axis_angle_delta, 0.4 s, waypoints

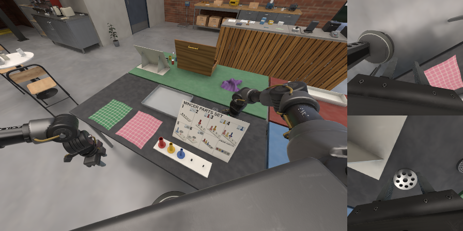R 524 -540 73, 0 0 -100, 100 0 0, 59. L 420 290 171, 0 0 -100, 100 0 0, 42. Base. Head -14 50. Camera 125 -19 796, 62 -16 -77, -25 -97 0

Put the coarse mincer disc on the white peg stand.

right position: -0.5 1.5 15.6; rotation: 0.35 0.81 -0.47 0.5; gripper: 4.9
left position: 0.0 0.0 0.0
base: 0.0 0.0 0.0
head: 0.0 0.1
